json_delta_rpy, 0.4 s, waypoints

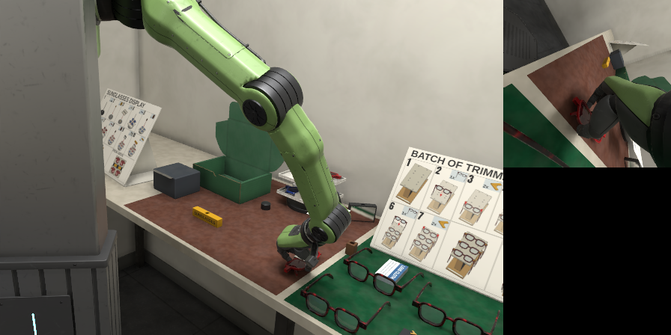R 29 -540 19, 32 -34 -89, 72 69 0, 25, tips 15 18 124, 15 72 125, 7 44 68, -10 40 60. Base. Camera -821 -271 578, 93 -15 -34, -14 -99 7

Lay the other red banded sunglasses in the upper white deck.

{"arm": {"position": {"x": 0.3, "y": -1.1, "z": 23.8}, "grip": 0.10, "thumb": {"thumb_x": 0.9, "thumb_y": 13.8, "thumb_z": -2.3}, "index": {"index_x": 1.4, "index_y": -11.8, "index_z": -2.5}, "middle": {"middle_x": 0.0, "middle_y": 0.0, "middle_z": -3.5}, "ring": {"ring_x": 0.0, "ring_y": 1.0, "ring_z": -3.4}}, "base": {"forward": 0.1, "left": 0.0, "turn_left": 0.0}}
